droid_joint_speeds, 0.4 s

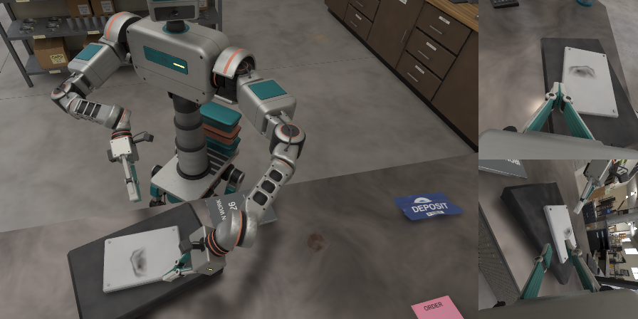R joints 74 1 -76 93 -163 66 -57, 587 238 141, 55 67 -49, 41 30 86, 34. L joints 88 59 -85 59 -78 76 -77, 722 481 116, 47 -53 -71, -74 -67 1, 0. Torso joints 336. Camera 934 797 947, -59 -33 -73, -51 86 3

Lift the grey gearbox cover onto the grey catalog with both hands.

[0.45, -0.24, -0.62, -0.45, 0.03, -0.45, 0.72, 0.77, 0.02, -0.38, -0.02, -0.50, 0.02, 0.13, -0.24, 1.00, 0.000]
